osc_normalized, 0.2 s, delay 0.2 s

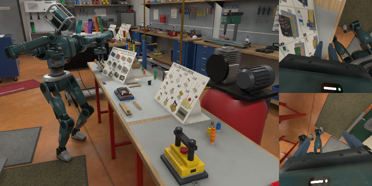R 358 -332 232, 0 0 -100, 0 -100 0, 110. L 336 193 157, 1 0 -100, -64 -77 0, 20. Base. Camera 1724 -1391 622, -48 80 -36, 86 52 -1

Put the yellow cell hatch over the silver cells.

[0.000, 0.000, 0.000, 0.000, 0.000, 0.000, -1.00, 0.000, 0.000, 0.000, 0.000, 0.000, 0.000, 0.63, -0.292, 0.196, 0.029]
